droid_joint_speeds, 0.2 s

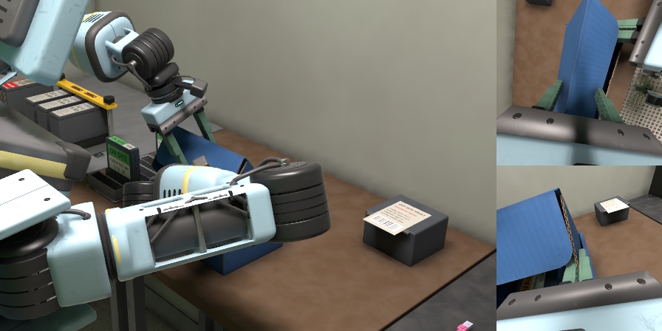R joints 124 24 -114 129 -164 97 117, 531 -84 120, 94 -2 -35, -4 -100 -4, 2. L joints 133 27 -91 104 -92 77 -12, 532 41 192, 34 -20 -92, -94 -2 -34, 62. Torso joints 397. Base. Camera -198 -926 733, 60 67 -43, 75 -66 2

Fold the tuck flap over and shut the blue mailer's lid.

[0.01, 0.00, 0.00, 0.00, 0.01, -0.01, -0.01, 0.96, 0.00, 0.00, 0.00, 0.01, 0.00, 0.00, 0.01, 0.43, 0.000, 0.000, 0.000, 0.00]
